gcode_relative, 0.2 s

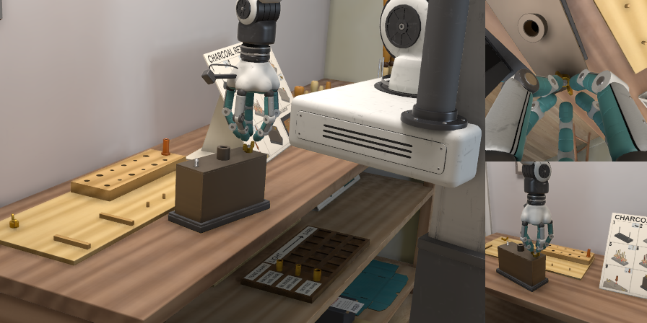R 458 -67 159, 0 0 -100, 17 -98 0, 24, tips 0 -20 147, 19 -6 147, 12 16 147, -12 16 146, -19 -6 146. Base. Camera -531 1188 580, 60 -75 -29, -77 -64 6

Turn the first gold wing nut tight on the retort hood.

G91 G1 X0.6 Y2.1 Z-0.7 A0.0 B0.1 C23.2 S23.9
